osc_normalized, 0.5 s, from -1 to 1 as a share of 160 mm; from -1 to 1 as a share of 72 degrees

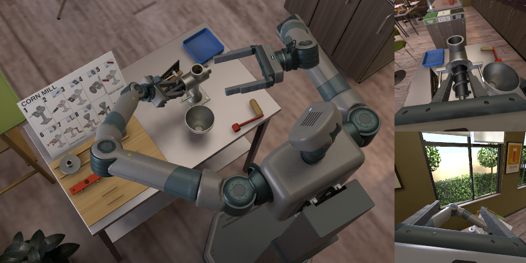R 375 130 680, 28 96 -9, 92 -29 -27, 128. L 648 136 173, 8 -77 -63, -100 -10 0, 47. Camera -208 607 1920, 34 -23 -91, -50 -87 4

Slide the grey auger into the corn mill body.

[-0.001, 0.002, 0.000, 0.000, 0.000, 0.000, -1.00, 0.000, -0.042, -0.004, 0.000, 0.000, 0.000, 0.43]
